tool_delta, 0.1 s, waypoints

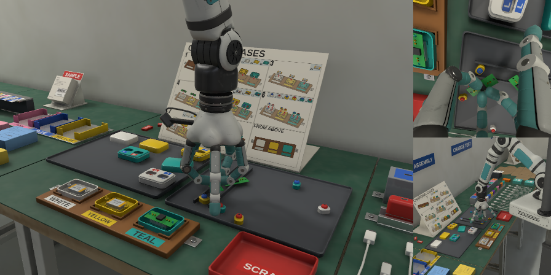R 20 322 618, 0 100 -1, 95 0 30, 11, tips 0 -13 133, 102 -33 138, 8 11 133, -8 11 133, -102 -33 138. Base. Camera 370, 1 35 94, 100 -2 0

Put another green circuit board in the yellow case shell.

R503473500500501488496t500502499i504499496m499499499r502498498l500500499 B500500500
